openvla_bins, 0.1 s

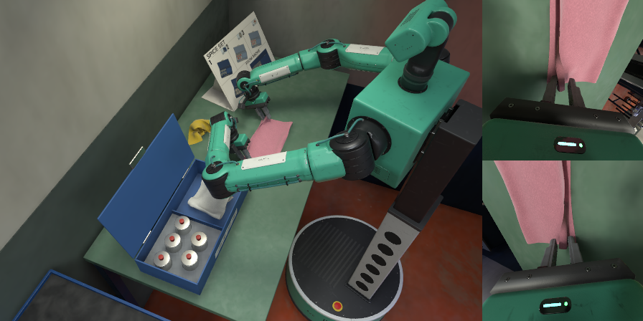R 114 -202 1770, 47 68 56, -80 6 60, 22. L 21 -7 1617, 47 68 56, 80 -7 -60, 22. Base. Camera 2135, -1 -62 -78

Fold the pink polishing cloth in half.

127 128 128 129 127 129 51 127 128 128 129 125 130 51 128 128 128
